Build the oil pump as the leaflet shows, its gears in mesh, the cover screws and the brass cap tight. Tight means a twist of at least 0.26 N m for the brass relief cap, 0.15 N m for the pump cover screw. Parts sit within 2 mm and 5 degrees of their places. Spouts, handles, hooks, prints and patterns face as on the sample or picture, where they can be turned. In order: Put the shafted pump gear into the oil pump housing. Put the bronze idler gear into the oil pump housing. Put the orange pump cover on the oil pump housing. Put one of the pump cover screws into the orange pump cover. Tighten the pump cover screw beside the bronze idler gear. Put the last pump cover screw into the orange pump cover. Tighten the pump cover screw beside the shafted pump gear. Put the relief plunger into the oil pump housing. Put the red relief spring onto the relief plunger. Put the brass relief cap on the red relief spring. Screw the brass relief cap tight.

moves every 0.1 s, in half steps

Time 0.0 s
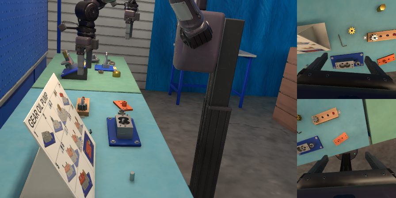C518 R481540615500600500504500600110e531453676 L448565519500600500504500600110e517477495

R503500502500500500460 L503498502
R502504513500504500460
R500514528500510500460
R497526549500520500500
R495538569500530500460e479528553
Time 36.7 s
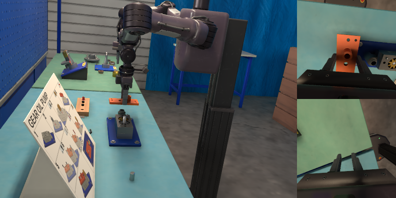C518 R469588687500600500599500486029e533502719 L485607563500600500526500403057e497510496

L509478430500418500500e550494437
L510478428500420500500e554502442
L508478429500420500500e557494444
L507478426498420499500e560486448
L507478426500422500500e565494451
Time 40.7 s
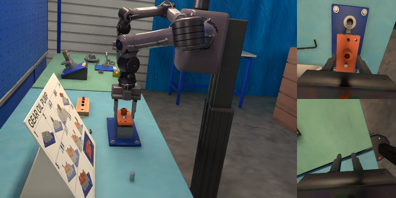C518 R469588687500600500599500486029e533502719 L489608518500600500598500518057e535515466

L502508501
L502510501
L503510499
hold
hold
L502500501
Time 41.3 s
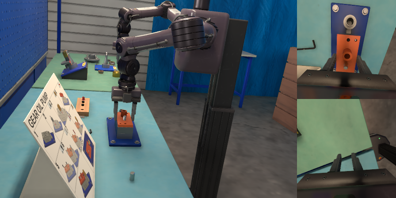C518 R469588687500600500599500486029e533502719 L489610518500600500598500518057e534516466

L502500501500500500513
hold
hold
hold
hold
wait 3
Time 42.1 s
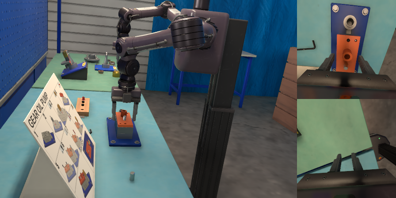C518 R469588687500600500599500486029e533502719 L489610519500600500598500518070e534516466

L503478499
L502456501
L497446505500498500500e500480500
L489448514500494500460e483476508
L469460533500490500460e454470520
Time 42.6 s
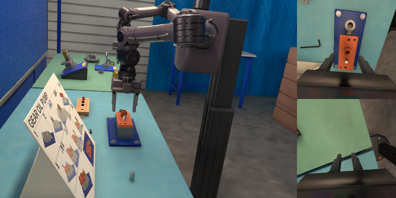C518 R469588687500600500599500486029e533502719 L488600520500600500598500520070e534513467

L452476552500488500460
L435492572500482500500e402458556
L424504584500476500500e390464575
L419512588500472500468e395478585
L418518590502470501500
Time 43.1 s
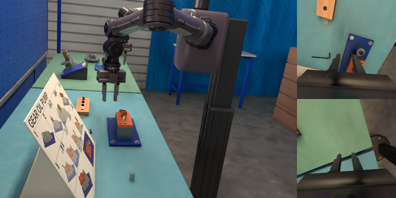C518 R469588687500600500599500486029e533502719 L469599540501600500592500538031e509504483

L418520590502470501500
L419520588502472501500
L419522588499472502500
L420526587499474502500
L425532580501478503500e454528608
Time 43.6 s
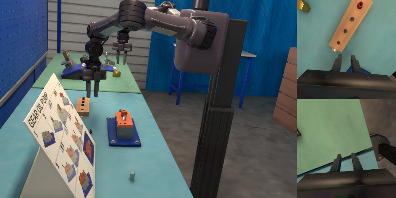C518 R469588687500600500599500486029e533502719 L446605564501600499579500562025e489509511

L436536566502482501500
L459538542502490501500
L481536519501496503500
L494524501
L500514496
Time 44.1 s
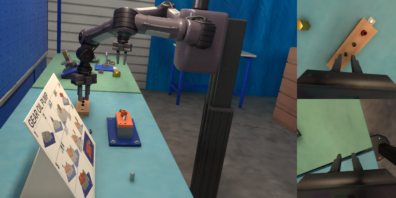C518 R469588687500600500599500486029e533502719 L436614576500600500573500569025e484516526

hold
hold
hold
hold
hold
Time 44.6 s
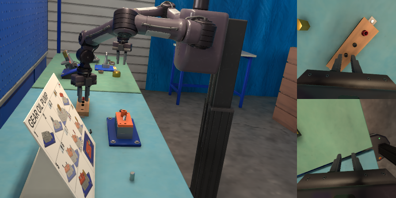C518 R469588687500600500599500486029e533502719 L436615576500600500573500568025e484516526

L502498494
hold
hold
hold
L504510498
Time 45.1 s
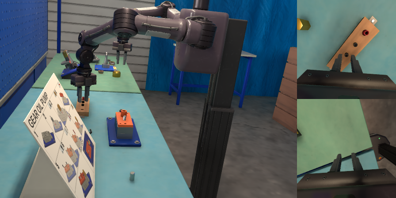C518 R469588687500600500599500486029e533502719 L436615575500600500573500568025e484516526

L502520497
L502522497
L501516498
L503508499
L503502499
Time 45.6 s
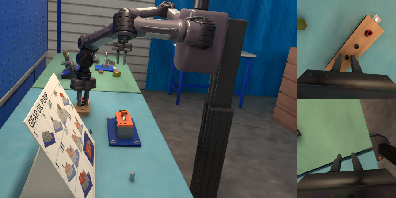C518 R469588687500600500599500486029e533502719 L436620575500600500573500568025e484519527

hold
L504498498500500500475
hold
L501498498
hold
hold
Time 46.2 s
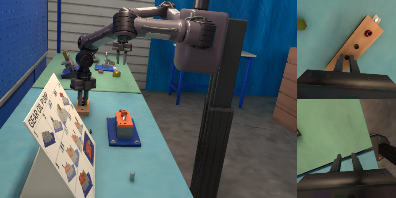C518 R469588687500600500599500486029e533502719 L436620575500600500573500568012e484519527

hold
hold
hold
L504480498
L505460496
L516450486500494500500
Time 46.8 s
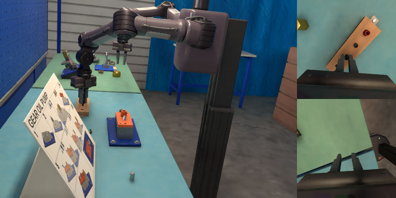C518 R469588687500600500599500486029e533502719 L436616575500600500573500568011e484517526

L532452473500488500500
L554454454500478500500e519470434
L572460437501468498500e530464417
L583466427501460498500e539464413
L586472425501454498500
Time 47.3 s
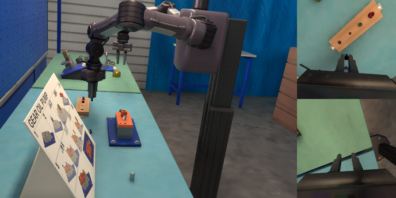C518 R469588687500600500599500486029e533502719 L451604562499600500554500584011e491508506

L588476426500452500500
L585476426498452499500e558482421
L586478425499454497500e566476426
L588480426501456498500e576490425
L586486429500462500500
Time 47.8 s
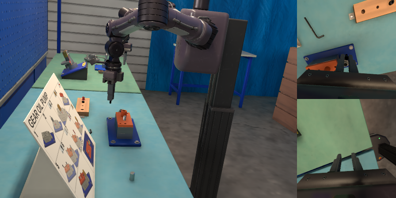C518 R469588687500600500599500486029e533502719 L474598542499600500513500599011e510504482

L575494434498470499500
L555506452499482497500
L534514472501490498500
L518516487
L505512496
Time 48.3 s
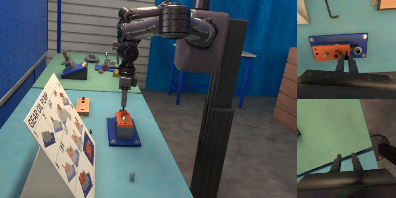C518 R469588687500600500599500486029e533502719 L487600531500600501497499600011e524509472

L500508500
L502504501
L503502499
hold
hold
hold
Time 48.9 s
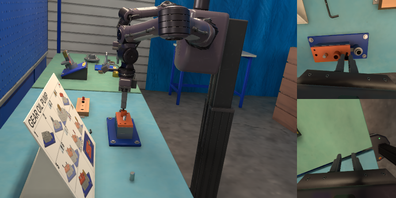C518 R469588687500600500599500486029e533502719 L487601531500600500497500600011e524509472

hold
hold
L502498501
hold
L502500501
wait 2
L503506499
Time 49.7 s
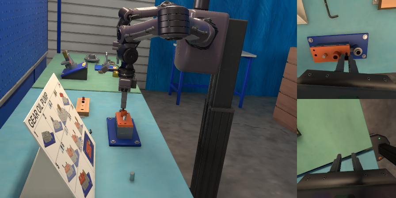C518 R469588687500600500599500486029e533502719 L487601531500600500497500600011e523509472

L503512499
L502518501
L500518500
L503510499
hold
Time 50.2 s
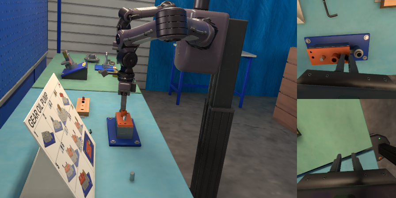C518 R469588687500600500599500486029e533502719 L487605532500600500497500600011e522511472

hold
hold
L501506498
L501512498500508500500
L501508498500550500500e491494506
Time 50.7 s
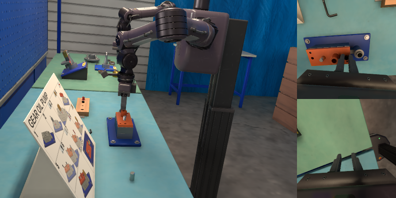C518 R469588687500600500599500486029e533502719 L487607531500600500499500600011e522511472

L502504501500594500500e491490506
L502504501500614500500
L502504501500618500500
L502504501500620500500e491490506
L502504501502620501500
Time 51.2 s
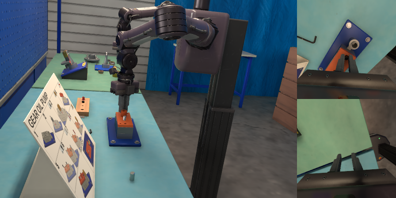C518 R469588687500600500599500486029e533502719 L487607531500600500584500554011e521509473

L502504501502620501500
L502504501500620500500e491490506
L502504501500622500500
L502504501502620501500
L502504501502620501500e500508500
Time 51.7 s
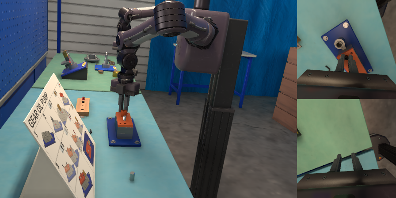C518 R469588687500600500599500486029e533501719 L487607531500600500585500448011e520507474

L502504501500620500500
L502504501502620501500
L502504501502620501500
L502504501500620500500
L502504501500620500500
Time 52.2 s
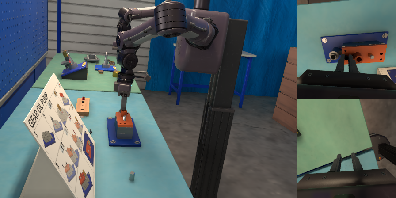C518 R469588687500600500599500486029e533502719 L487607531500600500490499401011e520507474

L502504501500620500500
L502502501500620500500
L502502501500620500500
L502502501500620500500e498510499
L502502501500618500500
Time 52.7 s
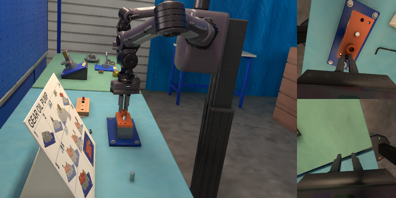C518 R469588687500600500599500486029e533502719 L487607531500600500406500466011e521508473

L502502501501618498500
L502502501500620500500
L502502501500612500510e494490506
L502502501501572498507
hold
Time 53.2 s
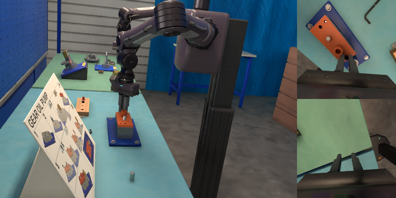C518 R469588687500600500599500486029e533502719 L487607532500600500418500558018e520507474

L502502501500504500500
L503500499500492500500
L503498499500450500500
L503498499500406500500
L503498499500386500500e497506501
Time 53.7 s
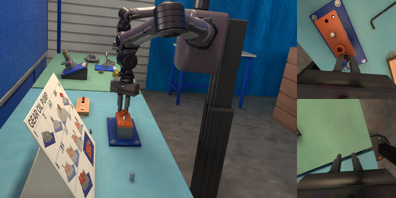C518 R469588687500600500599500486029e533502719 L487607532500600500404500526018e520508474

L501500498500382500500
L501498498499382502500
L503500499500380500500
L503498499500380500500e499502502
L503500499500382500500
